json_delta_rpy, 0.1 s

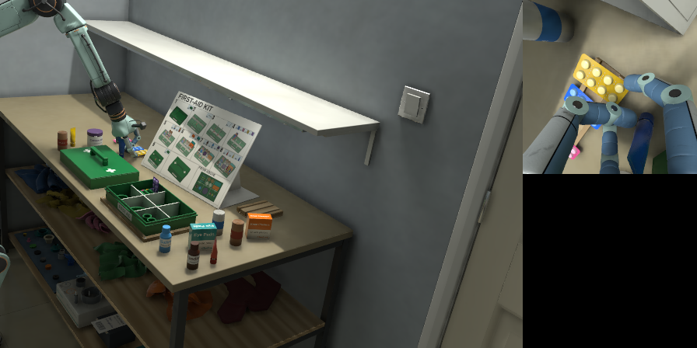R 533 -265 25, 46 -1 -89, -89 1 -46, 33, tips 0 22 119, 23 13 147, -23 13 147. Base. Camera -393 -2008 779, 62 69 -38, 77 -62 14

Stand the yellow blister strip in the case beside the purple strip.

{"arm": {"grip": 0.20, "index": {"index_x": -1.8, "index_y": -0.4, "index_z": 0.0}, "middle": {"middle_x": 1.4, "middle_y": -0.7, "middle_z": 0.1}}}
